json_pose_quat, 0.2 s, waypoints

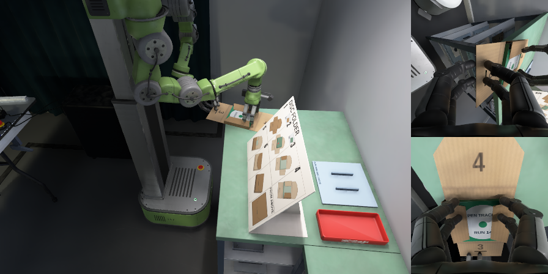R 439 0 850, 0 0 -100, -28 -96 0, 72, tips 18 -44 147, 18 44 147, -18 44 146, -18 -44 147. L 251 77 825, 67 -20 -71, 68 -20 70, 14, tips 18 15 147, 18 -15 147, -18 -15 147, -18 15 147. Base. Camera 370 -1000 1677, -11 70 -70, 99 12 -4
{"right": {"position": [0.439, 0.000, 0.850], "rotation": [0.001, -0.990, 0.140, 0.002], "gripper": 0.072, "thumb": [0.018, -0.044, 0.147], "index": [0.018, 0.044, 0.147], "middle": [-0.018, 0.044, 0.146], "ring": [-0.018, -0.044, 0.147]}, "left": {"position": [0.251, 0.077, 0.825], "rotation": [0.303, 0.741, 0.554, 0.229], "gripper": 0.014, "thumb": [0.018, 0.015, 0.147], "index": [0.018, -0.015, 0.147], "middle": [-0.018, -0.015, 0.147], "ring": [-0.018, 0.015, 0.147]}, "base": [0.000, 0.000, 0.000]}

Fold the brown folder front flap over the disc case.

{"right": {"position": [0.439, 0.000, 0.844], "rotation": [0.001, -0.990, 0.140, 0.000], "thumb": [0.018, -0.045, 0.147], "index": [0.018, 0.043, 0.147], "middle": [-0.018, 0.038, 0.147], "ring": [-0.018, -0.045, 0.147]}, "left": {"position": [0.261, 0.073, 0.861], "rotation": [0.301, 0.743, 0.554, 0.224]}}
